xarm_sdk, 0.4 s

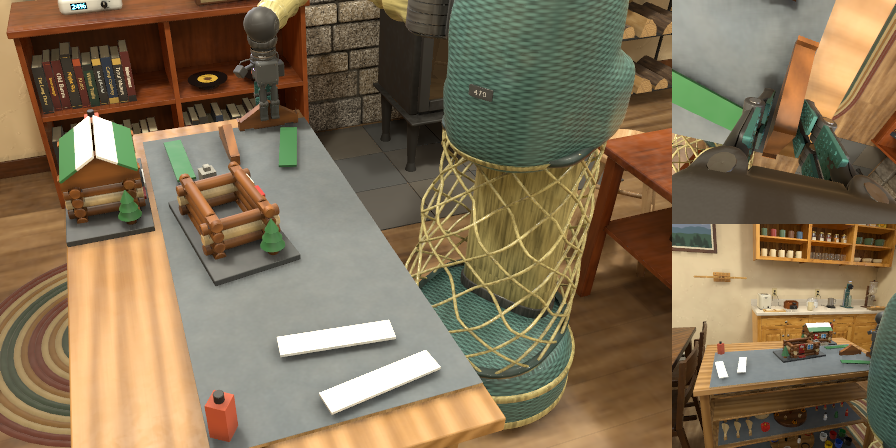R 346 -547 56, 0 -1 -100, -51 -86 0, 34. Base. Camera 1498 678 851, -62 -53 -57, -65 76 -1
arm.set_servo_cartesian([346.4, -546.7, 56.3, 179.7, -0.1, -30.7])
arm.set_gripper_position(260)
base.move(0.0, 0.0, 0.0)

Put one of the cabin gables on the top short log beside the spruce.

arm.set_servo_cartesian([346.9, -546.8, 62.1, 179.7, -0.1, -30.7])
arm.set_gripper_position(108)
base.move(0.1, 0.0, 0.0)
